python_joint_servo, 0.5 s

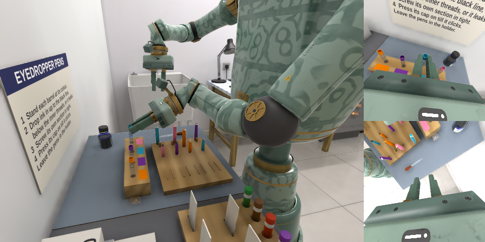R joints 39 70 -50 127 102 -92 8, 352 -270 183, 9 24 -97, 94 -35 0, 24. L joints 38 0 -84 87 4 -106 -58, 459 -56 120, 90 7 -42, 7 -100 1, 11. Torso joints 451. Base. Camera 451 496 367, -23 -89 -39, -97 25 0
right.servo_j([0.685, 1.217, -0.868, 2.219, 1.782, -1.600, 0.139])
right.gripper.move(0.024)
left.servo_j([0.657, 0.008, -1.459, 1.524, 0.063, -1.858, -1.013])
left.gripper.move(0.011)
torso.move(0.451)
base.move(0.000, 0.000, 0.000)

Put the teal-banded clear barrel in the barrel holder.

left.servo_j([0.650, -0.002, -1.492, 1.445, 0.027, -1.797, -0.976])
left.gripper.move(0.000)
